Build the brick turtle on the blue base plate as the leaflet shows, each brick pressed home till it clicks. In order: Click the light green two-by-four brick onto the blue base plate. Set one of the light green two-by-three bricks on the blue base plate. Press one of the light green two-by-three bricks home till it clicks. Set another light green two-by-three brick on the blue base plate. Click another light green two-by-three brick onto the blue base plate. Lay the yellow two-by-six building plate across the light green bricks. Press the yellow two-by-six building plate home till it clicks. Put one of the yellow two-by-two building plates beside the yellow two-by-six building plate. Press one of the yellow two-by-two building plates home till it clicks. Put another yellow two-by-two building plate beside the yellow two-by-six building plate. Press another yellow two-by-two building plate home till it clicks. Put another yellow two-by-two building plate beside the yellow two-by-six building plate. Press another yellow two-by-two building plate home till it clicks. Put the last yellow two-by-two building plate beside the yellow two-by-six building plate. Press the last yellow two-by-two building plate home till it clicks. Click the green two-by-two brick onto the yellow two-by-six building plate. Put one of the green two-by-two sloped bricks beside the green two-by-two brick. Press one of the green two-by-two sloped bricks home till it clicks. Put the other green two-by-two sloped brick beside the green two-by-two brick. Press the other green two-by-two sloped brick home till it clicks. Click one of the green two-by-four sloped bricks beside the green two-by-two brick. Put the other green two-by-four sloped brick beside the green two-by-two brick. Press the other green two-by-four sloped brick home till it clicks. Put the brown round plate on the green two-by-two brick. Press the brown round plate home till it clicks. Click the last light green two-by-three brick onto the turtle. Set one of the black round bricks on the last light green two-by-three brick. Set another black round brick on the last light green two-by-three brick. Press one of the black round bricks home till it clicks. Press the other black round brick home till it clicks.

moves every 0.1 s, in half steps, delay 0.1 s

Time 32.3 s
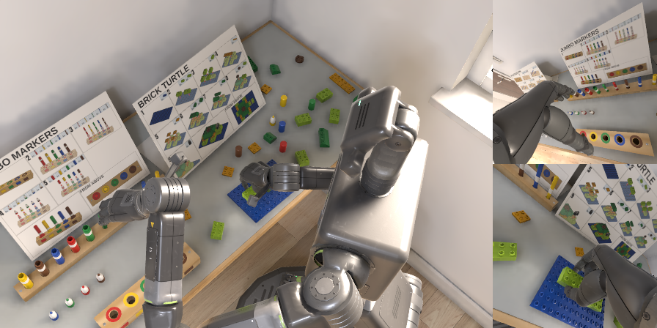C558 R514852442501600501432500573014t515525624i515565625m506545563r489542556l478542551e604827442 L444783386500600500595500468096t515512623i521394624m504394625r487393622l472396602e470775310

hold
R500518500
R501536498499500502500
R501536498t502530489r500501500
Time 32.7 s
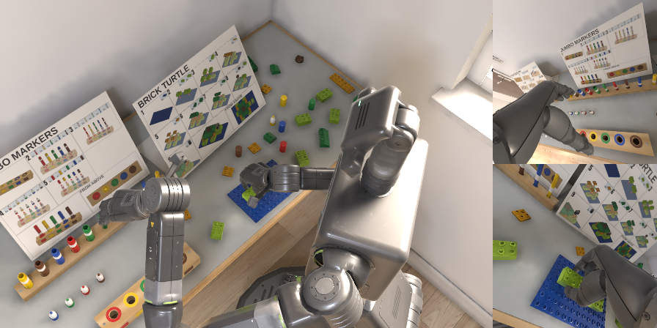C558 R514854442501600500432501573014t515525624i515565625m506545563r489542556l478542551e605827442 L444783386500600500595500468096t515512623i521394624m504394625r487393622l472396602e470775310

R500522500
R500510500
R499508502
R499504502500496500500
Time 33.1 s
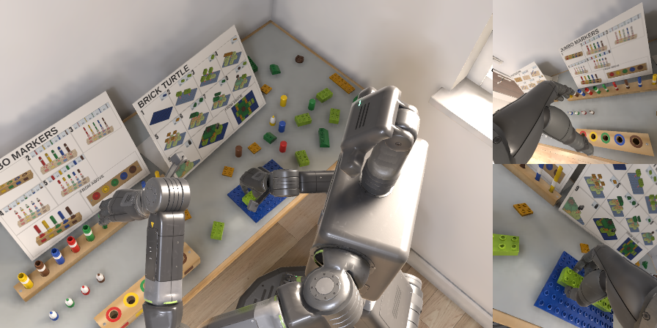C558 R514859442500600500432500573015t515525624i515565625m506545563r490543556l478542551e607826442 L444783386500600500595500468096t515512623i521394624m504394625r487393622l472396602e470775310

R498500504
R498498499500502500500e495502504
R499498497500508500500
R504500497500502500500
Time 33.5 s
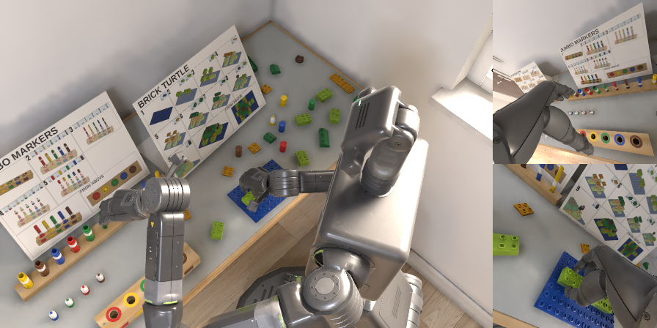C558 R514859442501600500432500574015t515525624i515565625m506545563r490543556l478542551e606826442 L444783386500600500595500468096t515512623i521394624m504394625r487393622l472396602e470775310

R505498498500494500500
R505498503500496500500
R502500505500506500500
R498500504500506500500
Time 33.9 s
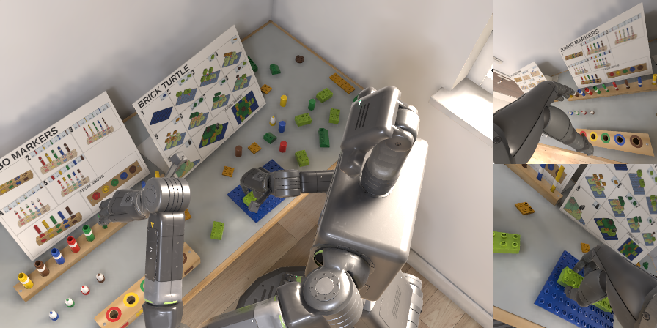C558 R515859442501600500431500573015t515525624i515565625m506545563r490543556l478542551e607826443 L444783386500600500595500468096t515512623i521394624m504394625r487393622l472396602e470775310

R496502500500498500500
R498510499
R500518500
R503526499
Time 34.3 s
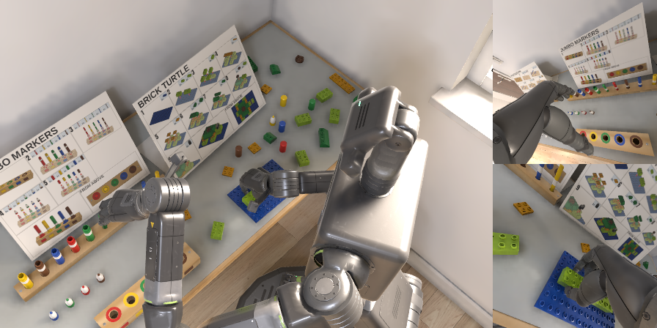C558 R514860442500600500432500573015t515525624i515565625m506545563r490543556l478542551e607826443 L444782386500600500595500468096t515512623i521394624m504394625r487393622l472396602e470775310

R502530501
R502530501
R502528501
R502514501
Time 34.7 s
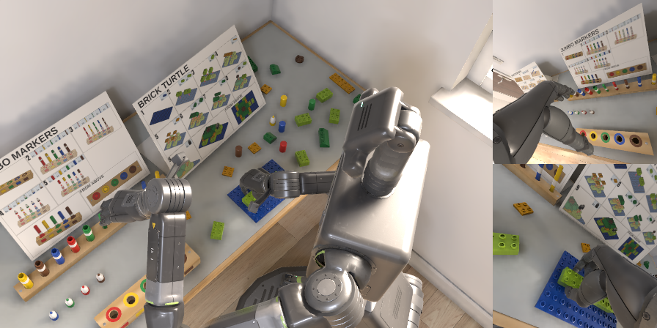C558 R514860442499600500432499573015t514525624i515565625m506545563r490543556l478542551e607826443 L445782385500600500595500468096t515512623i521394624m504394625r487393622l472396602e470775310

R502502501499502497500
R502498501499502497500
hold
hold
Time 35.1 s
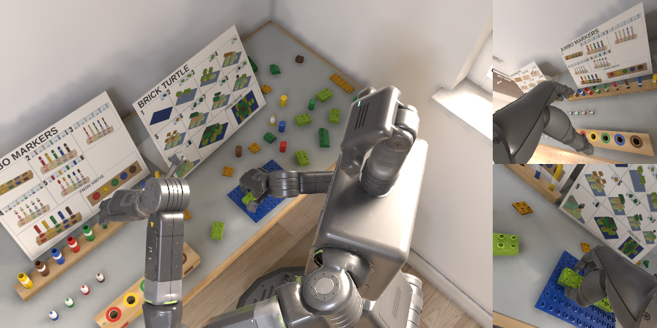C558 R514860442501600500432501574015t515525624i515565625m506545563r490543556l478542551e607826442 L444783386500600500595500468096t515512623i521394624m504394625r487393622l472396602e470775310

R502498501t502524493i504477492
Rt501508498i501492498
Rt500499500i500501500
R500496500t500499500i500501500
R500488500t500499500i500502500
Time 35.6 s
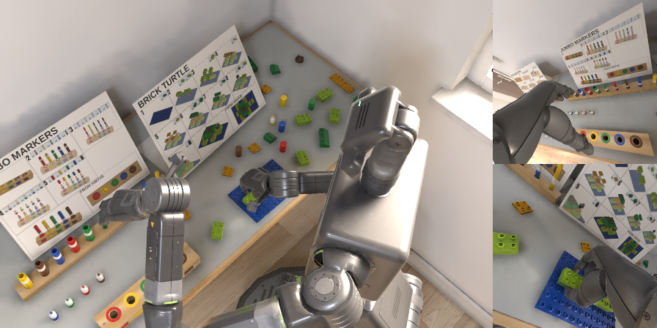C558 R514860442501600500432501574018t515523624i515566625m506545563r490543556l478542551e607826442 L444782386500600500595500468096t515512623i521394624m504394625r487393622l472396602e470775310

R500476500t500498500i500502500
R499468502t500495500i500506500m500500502r500499501l500499501
R500468500i500506500m500499506r500500503l500500503
R500478500t500498500r500499504l500499504
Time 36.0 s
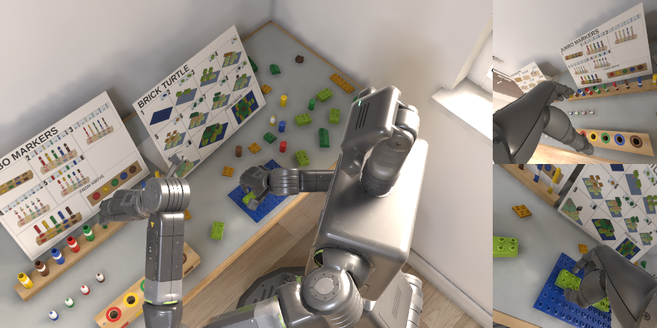C558 R514855442501600500432501574023t514519624i515571625m506545564r490543557l478542552e606826441 L444783386500600500595500468096t515512623i521394624m504394625r487393622l472396602e470775310

Rm500500506r500499503l501498506
Rm500500506r501497504l501498504
Rr500498504l501500502
Rm500500502l501500502
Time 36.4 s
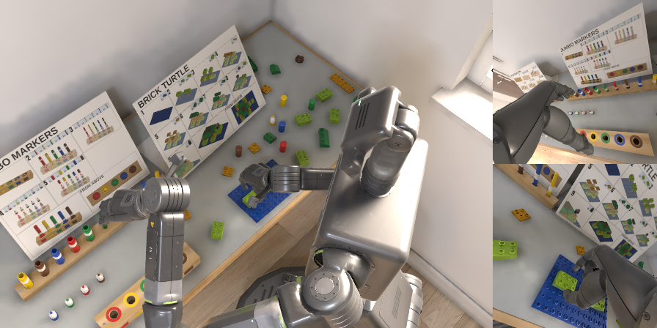C558 R514853442501600500432501574025t514518624i515574625m506544571r490541561l478540557e605827441 L444783386500600500595500468096t515512623i521394624m504394625r487393622l472396602e470775310

Rt500506500i500494500m500500502r500500504l501499502
R502502501t500511500i500488500m500500501
Rt501511500i501488500
R502504501t501510500i501489500
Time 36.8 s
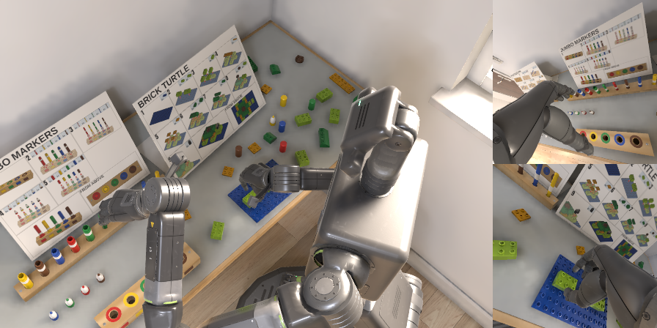C558 R515854442501600500432501574014t514526624i515567626m506543574r490540566l479539560e606826441 L444783386500600500595500468096t515512623i521394624m504394625r487393622l472396602e470775310

Rt500508500
R502504501t500501500i500496499
Rt500505498i501492497m500500498r500501498l500501498
R500502500t500502500i500499500m500500501r500501500l500501500
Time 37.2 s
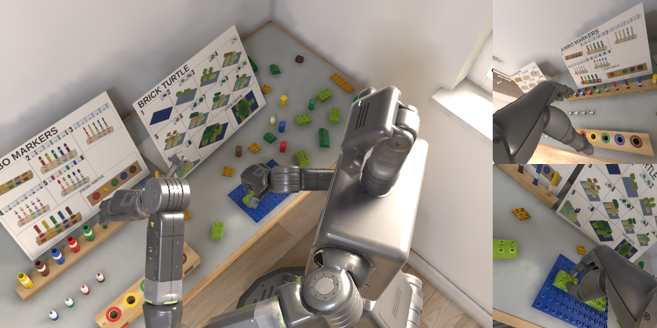C558 R515855442501600500432501574002t515533624i516558625m506543574r490540566l479539560e606826441 L444783386500600500595500468096t515512623i521394624m504394625r487393622l472396602e470775310

Rt500503500i500498500m499500500
R500500500t501506498i501495498m500500498r500500498l500500499
Rt500500501i500502501m500500501r500499500l500499500
Rt500501500i500499500m500500501
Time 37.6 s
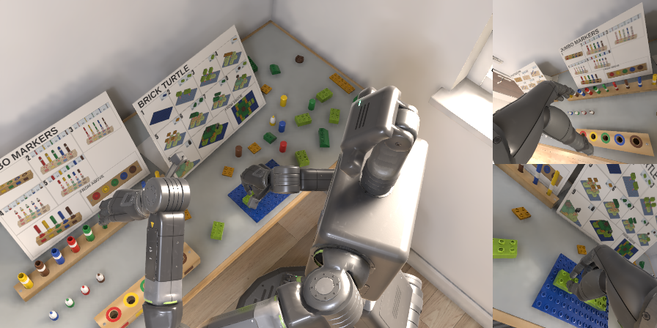C558 R515855442501600500432501574000t516538623i517552623m506544573r490541565l479540559e606826441 L444783386500600500595500468096t515512623i521394624m504394625r487393622l472396602e470775310

Rt500505499i500496499m500500499r500500499l500500499
Rt500499501i500503501m500500501r500500501l500500501
R500502500i499505501m500500501
R500510500m500500501e502498508
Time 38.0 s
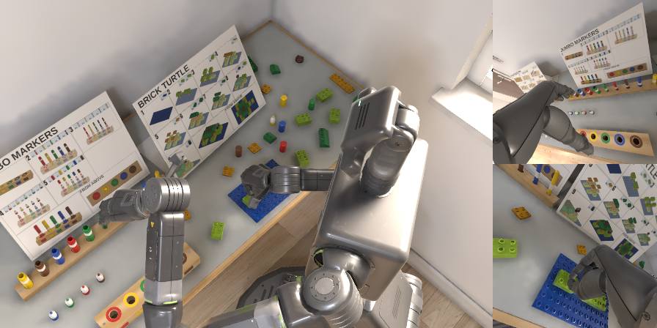C558 R515855442501600500432501574000t515538624i516554625m506543574r490540565l478539559e606826441 L444783386500600500595500468096t515512623i521394624m504394625r487393622l472396602e470775310

R500520500
R502534501
R502538501t501499500
R503540504t502498500
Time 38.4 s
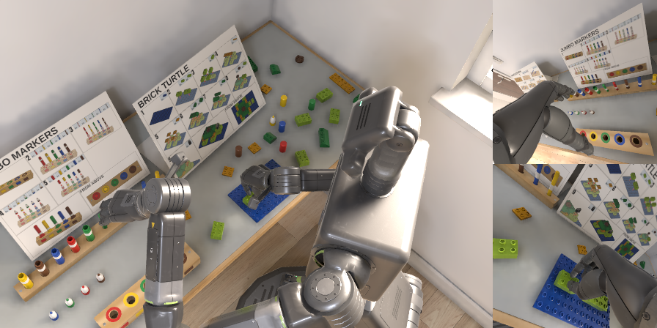C558 R514855442499600500432500574000t513538624i516558625m506544574r490540566l478539560e606826442 L445782385500600500595500468096t515512623i521394624m504394625r487393622l472396602e470775310

Rt503497501
Rt504496501i500499500
Rt503500501i500497499
R504534505t504503500i501495498m500500499r500500499l501500499
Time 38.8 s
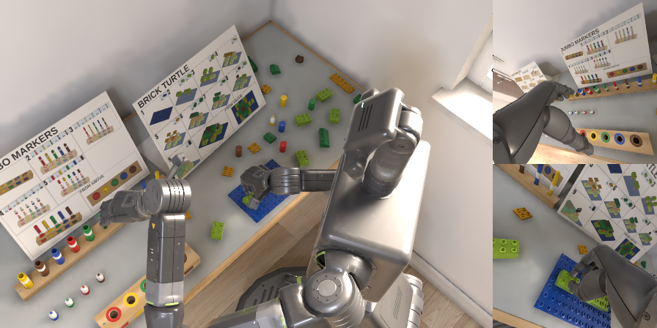C558 R514856442500600499432500574000t512537623i516558625m506544574r490540566l478539560e606826442 L444782385500600500595500468096t515512623i521394624m504394625r487393622l472396602e470775310

R504518505t503501501i500497499
R503498504t503498501i500500499
R503478504t502496501i500502500m500500501r500500501
R502462501t501495501l500500501
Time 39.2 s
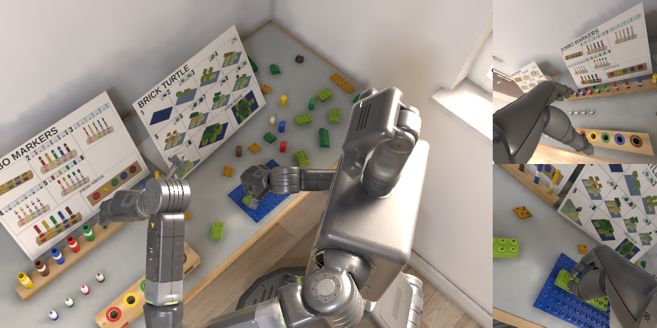C558 R515855442501600499432501574000t515536624i516557625m506544574r490540565l479539559e606826442 L444783386500600500595500468096t515512623i521394624m504394625r487393622l472396602e470775310

R500468500t500497501
hold
R500496500
hold
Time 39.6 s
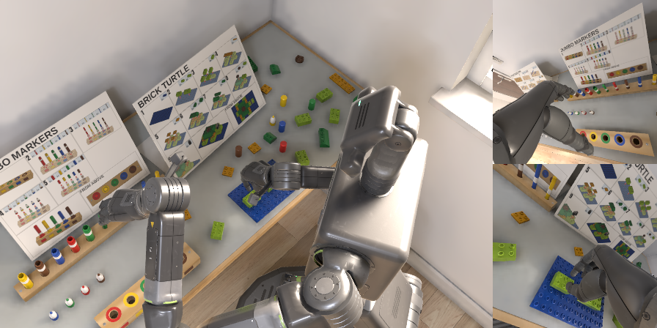C558 R515850442501600500432501574004t515533625i516560625m506544575r490540566l479539560e604827441 L444782386500600500595500468096t515512623i521394624m504394625r487393622l472396602e470775310

hold
R485488485500488500500t500495500i499506500
R468478467500476500500t500489500i499511500
R444480443500460500500t500484500i499516500e441512521
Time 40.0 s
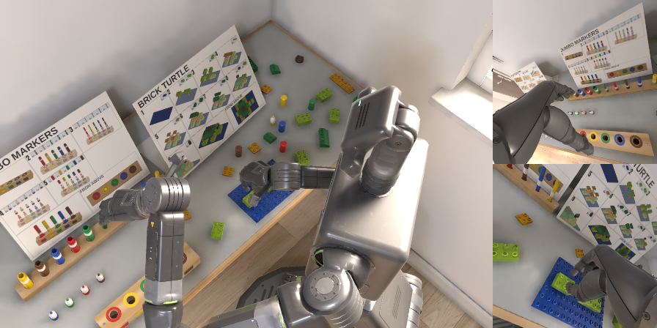C558 R513849440501600500429501570008t515530625i516563625m506544575r490540566l479539560e604827441 L444782386500600500595500468096t515512623i521394624m504394625r487393622l472396602e470775310

R426490426499446502500t500487500i500513500e422510540
R419502418499440502500i500508500e412506546
R421510419499440502500e416502530
R431516429499448502500e432498516
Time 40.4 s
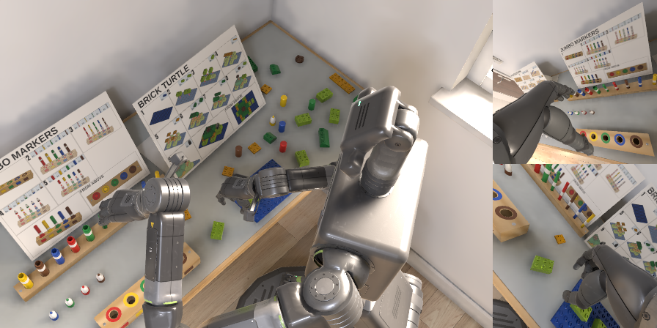C558 R497848424500600501407500536030t515516625i515578625m506544575r490540566l479539560e585829448 L444783386500600500595500468096t515512623i521394624m504394625r487393622l472396602e470775310

R449518448497460501500
R473512470497478501500
hold
R501500498
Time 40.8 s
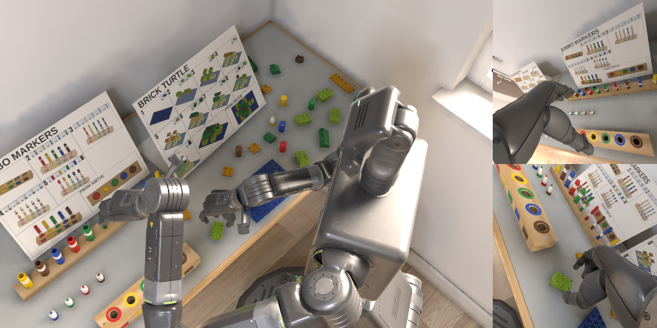C558 R489851416500600500402500518030t515515625i515578625m506544575r490540566l479539560e578829449 L444783386500600500595500468096t515512623i521394624m504394625r487393622l472396602e470775310

hold
R501500503500500500500
R501516503t500506500i500495500
R501544503
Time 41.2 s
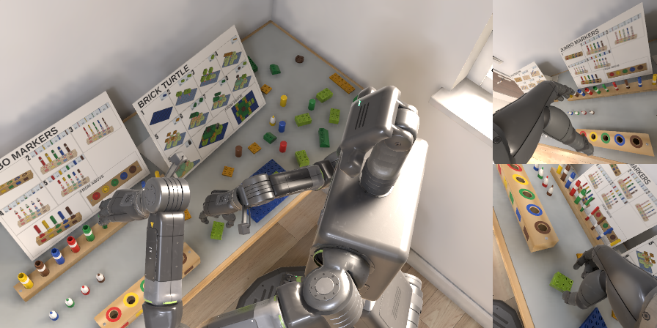C558 R490851417500600500402500518030t515515625i515578625m506544575r490540566l479539560e579829449 L444783386500600500595500468096t515512623i521394624m504394625r487393622l472396602e470775310

R502556501t500506500
R503546499t500505500i500495500
R503524499t500505500
R502510501t500505500i500496500
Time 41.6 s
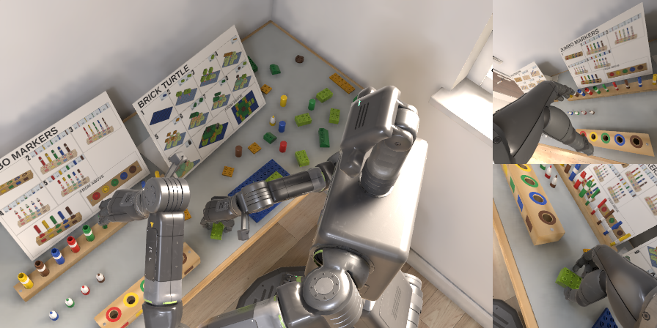C558 R490861417500600500402500518020t515523625i515572625m506544575r490540566l479539560e581829449 L444783386500600500595500468096t515512623i521394624m504394625r487393622l472396602e470775310

Rt500505500i500495500
Rt500502500
Rt500506498i500495499m500500499r500500499l500500499
Rt501518494i502484495m500500497r500500497l500500498
Rt503529489i504474490l501500497
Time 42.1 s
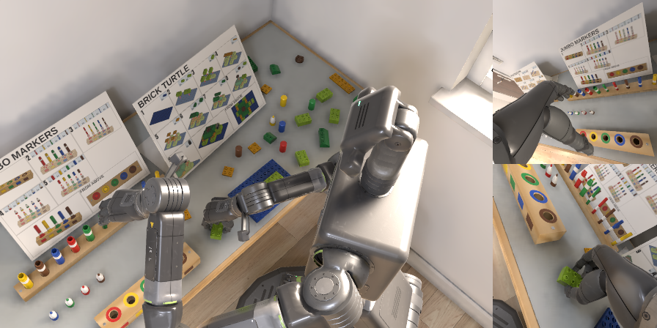C558 R490861417500600500402500518015t515526625i515569625m506544574r490540566l479539559e582829450 L444783386500600500595500468096t515512623i521394624m504394625r487393622l472396602e470775310

Rt503531489i504471489m500500497r500500497
Rt503530489m500500497r500500497l501500497
Ri505471489m500500497
Rm500500497r500500497l500500498
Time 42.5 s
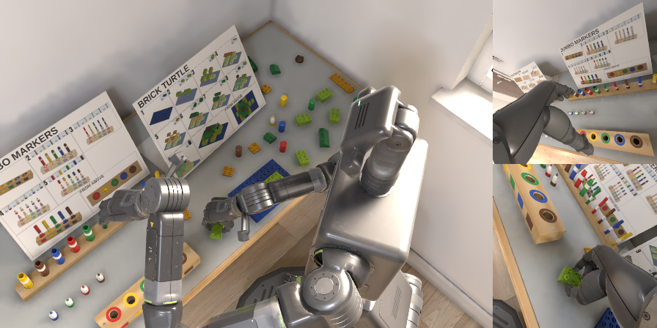C558 R490861417500600500402500518013t515528624i514568625m506544570r491540562l480539556e582829450 L444783386500600500595500468096t515512623i521394624m504394625r487393622l472396602e470775310

Rm500500497r500500497l500500498
hold
Rm500500497r499501497l500501498
hold
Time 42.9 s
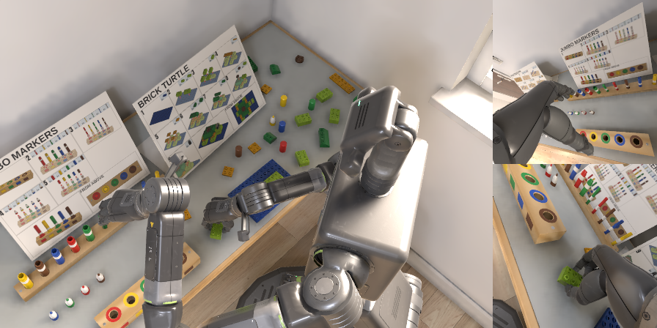C558 R490861417500600500402500518013t515528624i515568625m507544566r491540559l479539553e582829450 L444783386500600500595500468096t515512623i521394624m504394625r487393622l472396602e470775310

Rm500500497l500501498
hold
R502486501500498500500m500501498r500501499l500501499
R502466501
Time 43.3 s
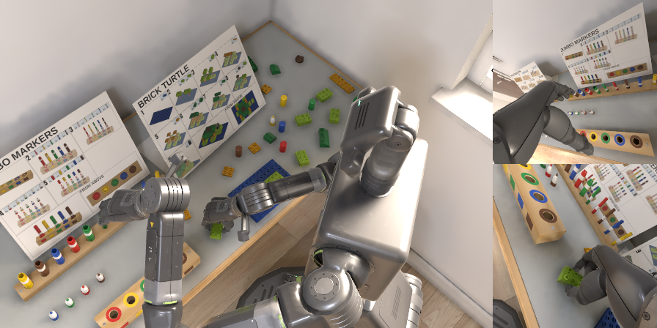C558 R490861417500600500402500518013t515528624i515568625m507544564r490540557l479540552e582829450 L444783386500600500595500468096t515512623i521394624m504394625r487393622l472396602e470775310

R517450511500484500500
R545446526500460500500r500502499l500501499
R576456545498438499500e549454633
R598470555498424499500
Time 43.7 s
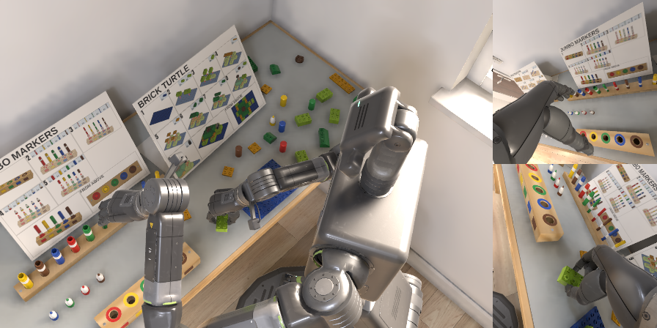C558 R495852420500600500400500500013t515528624i515568625m507545563r490542556l478542551e583827456 L444783385500600500595500468096t515512623i521394624m504394625r487393622l472396602e470775310

R607486559498420499500
R607496559498420499500
R593506552497432496500
R573512541497446496500
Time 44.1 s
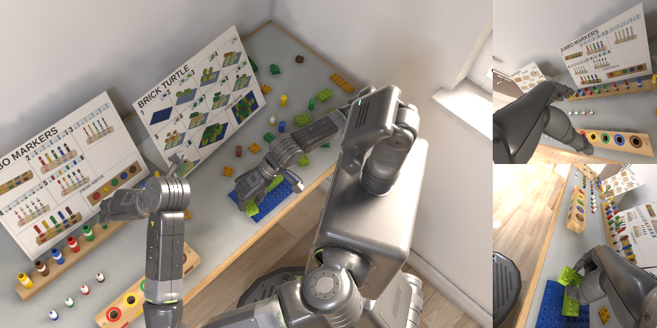C558 R518850433501600500417501444013t515528624i515568625m506545563r490543556l478542551e599802493 L444782386500600500595500468096t515512623i521394624m504394625r487393622l472396602e470775310

R548512525498464499500
R523506512
hold
hold
